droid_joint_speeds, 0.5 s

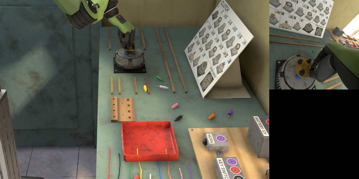R joints 2 36 85 -103 115, 354 -504 107, 2 -4 -100, -51 -86 3, 0, tips 15 36 123, 17 56 124, 7 44 68, -10 41 60. Torso joints 917. Base. Camera -1140 -619 814, 85 4 -53, 7 -100 3

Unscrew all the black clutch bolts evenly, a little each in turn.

[-0.46, 0.20, 0.37, 0.82, -1.49, 1.00, 0.001, -0.003, 0.000, -0.001, 0.004, 0.002, 0.000, 0.002, -0.005, 0.000, 0.003, -0.007, 0.000, 0.000, 0.000, 0.000]
